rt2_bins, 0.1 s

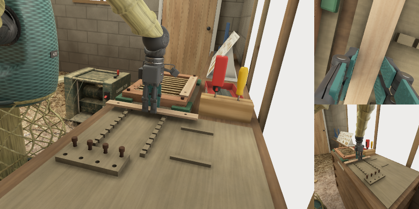R 651 -227 46, 0 0 -100, -20 -98 0, 35. Base. Camera 693 -976 344, -3 93 -36, 100 6 7

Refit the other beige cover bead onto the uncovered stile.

0 127 134 141 128 128 117 192 128 128 128
